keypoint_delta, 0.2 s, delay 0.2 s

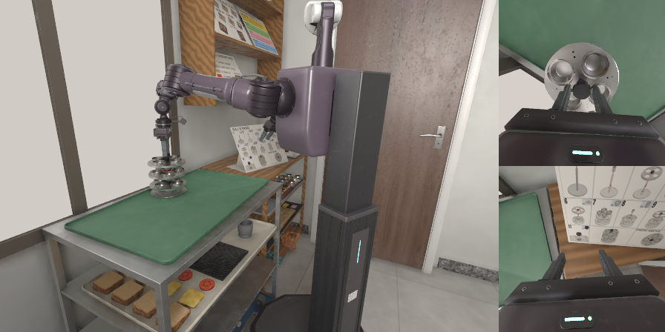R 93 248 1489, -42 85 32, 60 0 80, 64. L -384 265 1161, 0 100 0, 10 0 -99, 42. Base. Camera 464, 0 27 96, 100 -1 0

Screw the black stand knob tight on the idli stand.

R500500500 L500500500498500518502500482 B500500500
